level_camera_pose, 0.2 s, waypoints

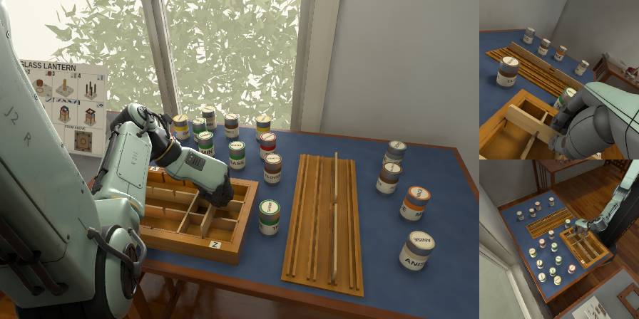R -75 534 537, 8 99 12, 97 -5 -24, 0, tips 20 46 149, 31 66 150, 9 66 150, -14 52 67. Base. Camera 622, -2 61 79, 100 3 0
R481633384508599512597495476000t500500500i500500500m500500500r500500500 B500500500

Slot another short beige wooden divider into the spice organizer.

R481635384508599512597495476000t501510496i499494498m499495497
